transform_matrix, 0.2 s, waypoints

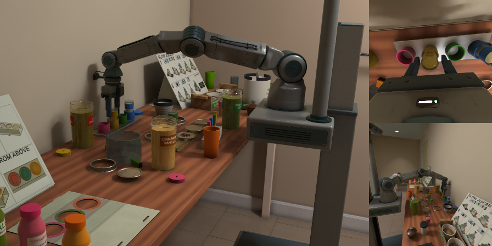R 752 139 75, 1 0 -100, -3 -100 0, 56. Base. Camera -125 1772 569, 31 -91 -28, -94 -33 3
matrix: 0.999 -0.035 0.007 0.752 -0.035 -0.999 0.000 0.139 0.007 0.000 -1.000 0.075; gripper: 0.056
base: 0.000 0.000 0.000

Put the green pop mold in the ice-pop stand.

matrix: 0.999 -0.034 0.008 0.752 -0.034 -0.999 -0.001 0.139 0.008 0.000 -1.000 0.080
